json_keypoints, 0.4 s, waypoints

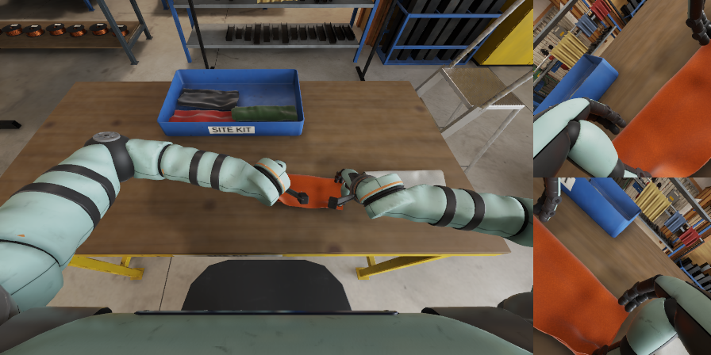R 361 -205 50, 2 4 -100, 99 -11 1, 59, tips 13 3 105, 18 75 105, 3 75 105. L 386 -35 50, 1 -4 -100, -99 16 -2, 60, tips 13 -3 105, 18 -75 105, 3 -75 105. Base. Head 0 55. Camera 98 -1 559, 52 0 -86, 0 -100 0
{"right": {"points": [358.4, -209.1, 169.7, 321.2, -200.4, 49.3, 400.1, -209.1, 50.4], "thumb": [12.9, 3.2, 104.6], "index": [17.7, 75.2, 105.4], "middle": [3.4, 75.1, 104.9]}, "left": {"points": [385.1, -30.3, 169.9, 347.2, -29.0, 49.3, 425.8, -41.8, 50.7], "thumb": [12.8, -3.0, 104.6], "index": [17.6, -75.1, 105.4], "middle": [3.3, -75.4, 105.1]}, "base": [0.0, 0.0, 0.000], "head": [0.000, 0.959]}

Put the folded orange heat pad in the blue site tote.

{"right": {"points": [360.2, -209.2, 163.8, 322.8, -200.5, 43.3, 402.0, -209.2, 44.5], "thumb": [13.1, 2.4, 104.5], "index": [17.7, 75.4, 105.3], "middle": [3.4, 75.3, 104.9]}, "left": {"points": [374.4, -29.1, 162.6, 336.8, -29.3, 41.9, 415.9, -41.2, 43.8], "thumb": [12.9, -2.9, 104.5], "index": [17.5, -75.3, 105.4], "middle": [3.4, -75.6, 105.0]}, "base": [0.1, 0.0, 0.000]}
